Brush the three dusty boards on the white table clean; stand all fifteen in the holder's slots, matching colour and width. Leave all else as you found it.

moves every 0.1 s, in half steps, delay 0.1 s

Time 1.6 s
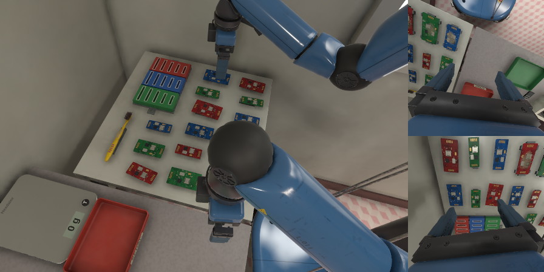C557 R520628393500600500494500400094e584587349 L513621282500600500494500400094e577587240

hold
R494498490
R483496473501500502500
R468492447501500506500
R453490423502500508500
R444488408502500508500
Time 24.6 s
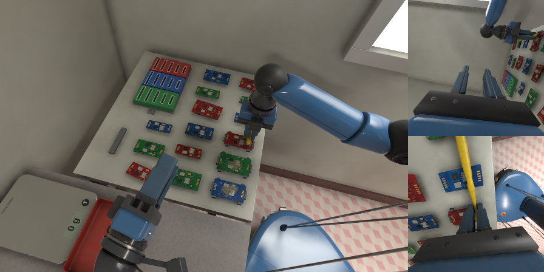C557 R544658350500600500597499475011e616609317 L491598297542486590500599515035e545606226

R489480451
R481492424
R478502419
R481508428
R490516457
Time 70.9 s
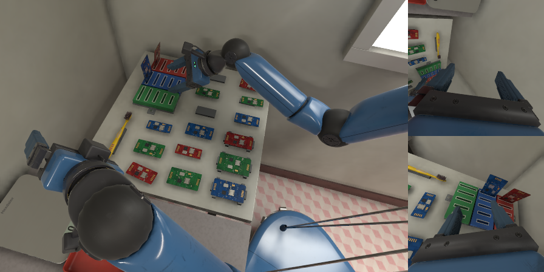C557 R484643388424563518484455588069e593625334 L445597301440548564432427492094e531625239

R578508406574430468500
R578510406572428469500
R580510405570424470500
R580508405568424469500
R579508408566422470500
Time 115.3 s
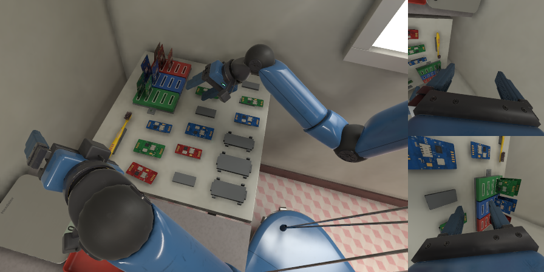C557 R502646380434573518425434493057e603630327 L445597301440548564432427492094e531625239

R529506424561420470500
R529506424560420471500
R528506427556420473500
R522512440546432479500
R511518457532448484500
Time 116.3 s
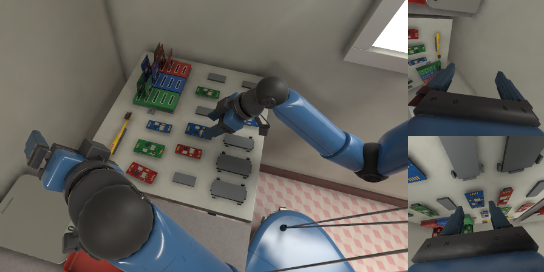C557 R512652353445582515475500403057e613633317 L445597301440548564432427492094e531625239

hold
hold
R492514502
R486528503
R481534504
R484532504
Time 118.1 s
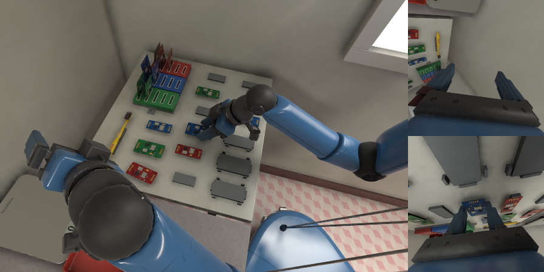C557 R507660354445582515475500403043e612633317 L445597301440548564432427492094e531625239

hold
R500498500500500500492
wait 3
R500482500
R498466501498502501500
R494462510490516506500
R487462521478532510500
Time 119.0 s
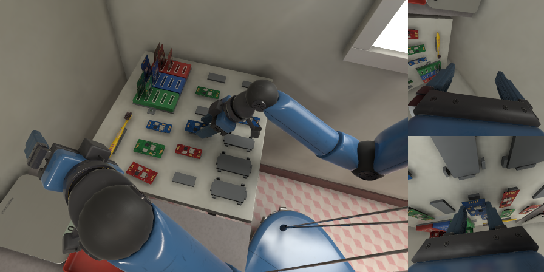C557 R507655354444582514472498404043e611633318 L445597301440548564432427492094e531625239

R478464535466550517500
R469466547453568522500
R464468554444576527500
R462466555440578529500
R464470554438580528500
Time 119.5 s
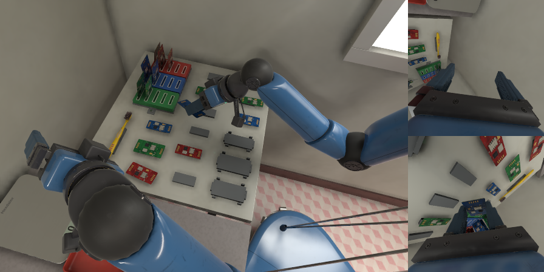C557 R499646366438577516431455444043e603631323 L445597301440548564432427492094e531625239

R464472554436578529500
R464476554434576530500
R465478556432574531500
R465480556431572532500
R464484554430572530500
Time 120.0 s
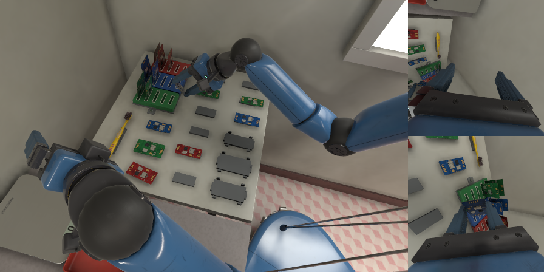C557 R489639382430569518439429536043e595627331 L445597301440548564432427492094e531625239

R464488554428570531500
R464490554426568532500
R465492556426564532500
R467496552430560530500
R473504542440550524500
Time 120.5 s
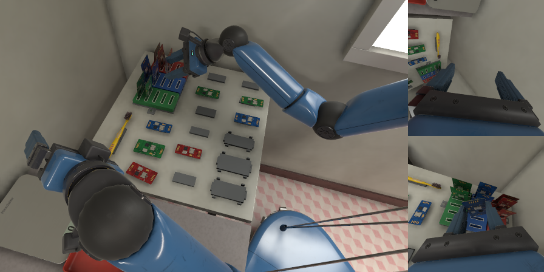C557 R479636397423561519500470595043e587621339 L445597301440548564432427492094e531625239

R481512531455536518500
R489518517475520512500
R496520505491508505500
R500516500498502501500
R502508499
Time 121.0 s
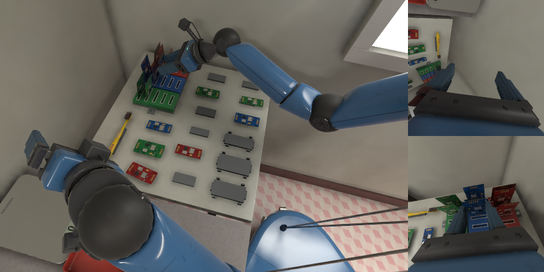C557 R475640403421557521525500597043e585618343 L445597301440548564432427492094e531625239

R502502499
hold
hold
R500512500497498499500
R500524500
R500528500
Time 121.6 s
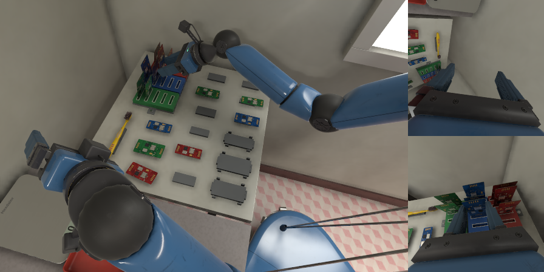C557 R475642403421558520524501597043e585618343 L445597301440548564432427492094e531625239

R502528499
R502518499
R500508500500500500510
R500502500500500500509
hold
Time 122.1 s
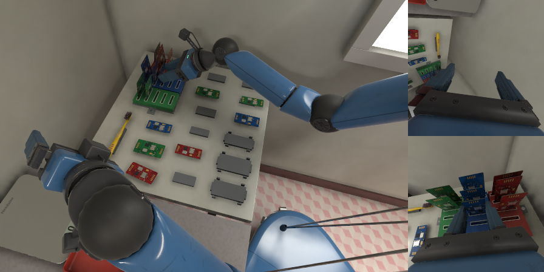C557 R475648403420558519524501597043e585619343 L445597301440548564432427492094e531625239

hold
hold
hold
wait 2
R519486496
R535476489502498499500
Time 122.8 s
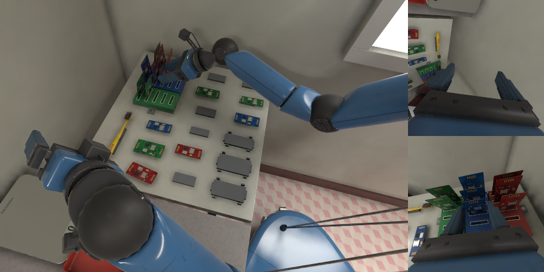C557 R475648402421558519524501597052e585619343 L445597301440548564432427492094e531625239

R534476479513490495500
R523482467526478490500
R508494452547464481500
R496502440562450475505
R492506429571440472500
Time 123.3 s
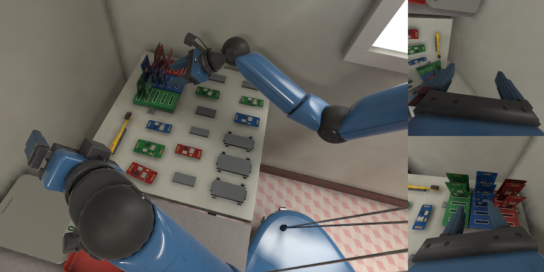C557 R482644393423561519502473596052e591623338 L445597301440548564432427492094e531625239

R493504426575434470500
R495506425573432471500
R493504426571430472500
R493506426570430470500
R493506426570428470500
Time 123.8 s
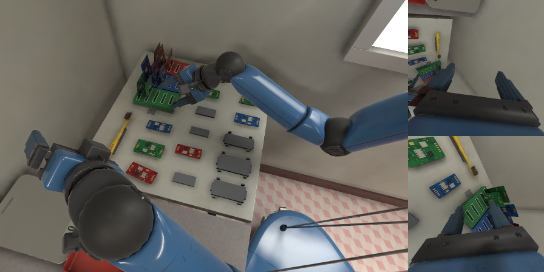C557 R480645373429569517441430539057e591625330 L445597301440548564432427492094e531625239

R492506424569426471500
R492506424567424472500
R495504425564422471500
R496504427562420472500
R493504426559420474500
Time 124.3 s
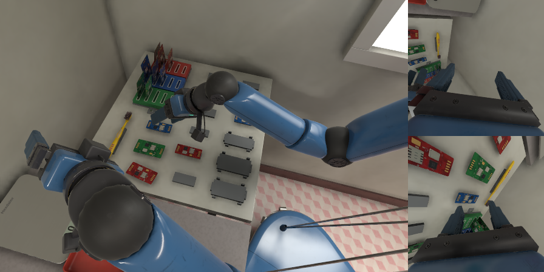C557 R478647352437576516430454446057e589626323 L445597301440548564432427492094e531625239

R492506429556422473500
R491512443546434476500
R490518457534450483500
R489516476520470491500
R492514490507488496500
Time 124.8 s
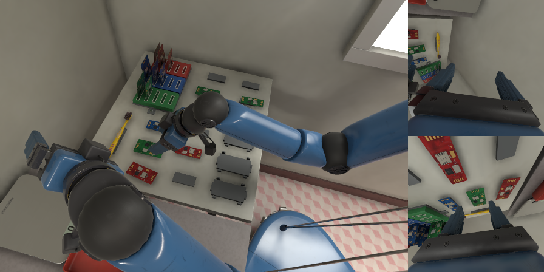C557 R476650337444582515472498404057e585625318 L445597301440548564432427492094e531625239

R496508497502496499500
hold
hold
R494514501
R487528505
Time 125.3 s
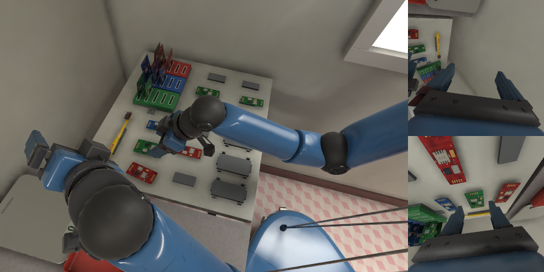C557 R475652336444582514475500403057e584624318 L445597301440548564432427492094e531625239

R482534505
R484532504
R490520503
R497506502
hold
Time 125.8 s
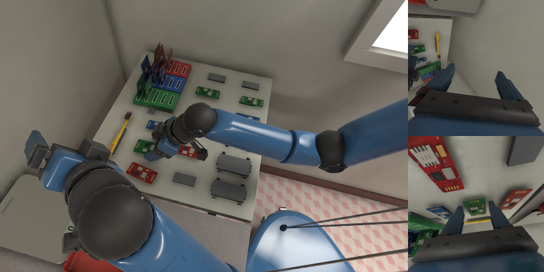C557 R471659337445582514475500403057e582623318 L445597301440548564432427492094e531625239

hold
R502500499500500500480
hold
R499500498
hold
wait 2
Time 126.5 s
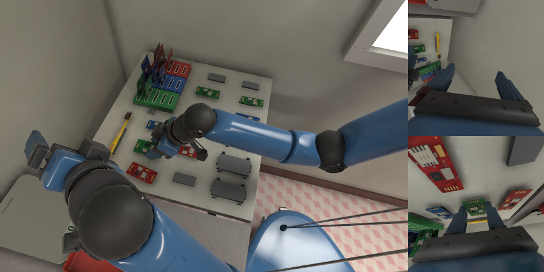C557 R471660337445582514475500403044e582623318 L445597301440548564432427492094e531625239

hold
R501498502498500501492
hold
R500500500500500500500
hold
R502490499
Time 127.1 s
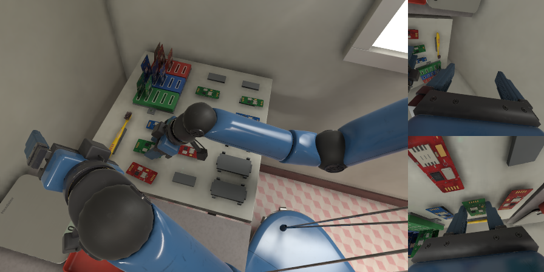C557 R471660337444582514475500403043e582623318 L445597301440548564432427492094e531625239

R502474499500502500500
R500464504495510503500
R499460514485522506500
R499462528471540514500
R500464541459562521500
